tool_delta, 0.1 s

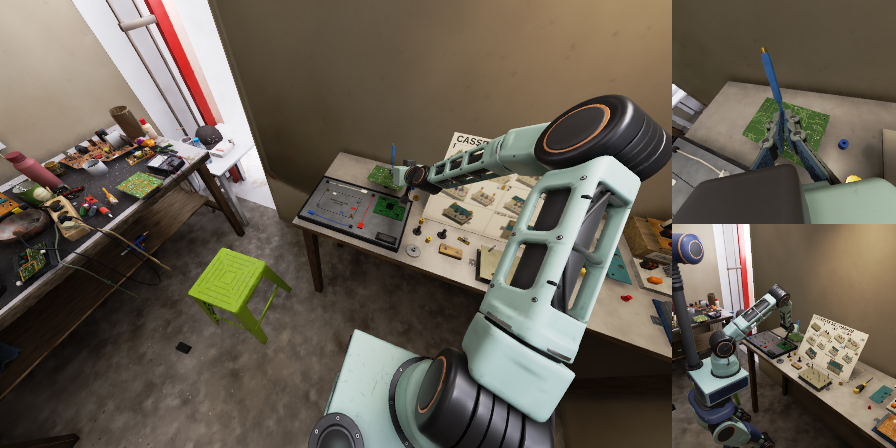R 229 588 700, -11 57 82, 99 1 13, 3. Base. Camera 1462, 0 80 60, 100 0 0

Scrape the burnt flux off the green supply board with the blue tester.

R508463491500490500497 B500500500
